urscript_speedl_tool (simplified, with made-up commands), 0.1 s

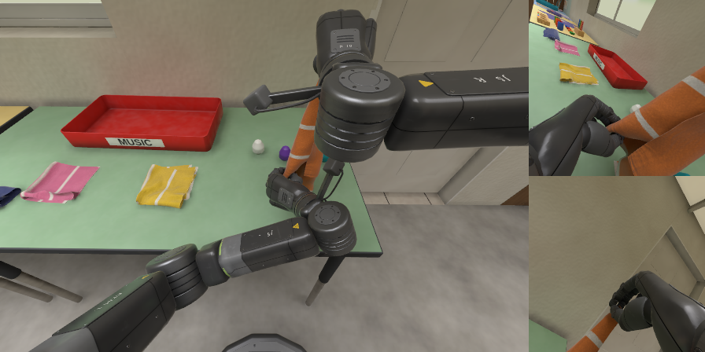R 107 141 405, 18 56 81, 0 -82 57, 0, tips 15 45 121, 21 54 124, 4 55 124, -12 52 122, -28 54 109. L 61 408 383, 23 47 86, 97 0 -26, 0, tips 15 -42 122, 21 -55 125, 4 -53 124, -13 -51 122, -27 -53 110. Base. Head 0 40. Camera 512, 0 74 68, 100 0 0

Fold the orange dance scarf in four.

right: speedl(in_tool([0.000, 0.000, 0.000, 0.00, 0.00, 0.00]), a=5)
right: rq_move(255)
right: set_thumb([0.000, 0.000, 0.000])
right: set_index([0.000, 0.000, 0.000])
right: set_middle([0.000, 0.000, 0.000])
right: set_ring([0.000, 0.000, 0.000])
right: set_little([0.000, 0.000, 0.000])
left: speedl(in_tool([0.011, -0.031, -0.008, -0.23, -0.01, 0.13]), a=5)
left: rq_move(255)
left: set_thumb([0.000, 0.000, 0.000])
left: set_index([0.000, 0.000, 0.000])
left: set_middle([0.000, 0.000, 0.000])
left: set_ring([0.000, 0.000, 0.000])
left: set_little([0.000, 0.000, 0.000])
set_base([0.000, 0.000, 0.00])
set_head([0.00, 0.00])
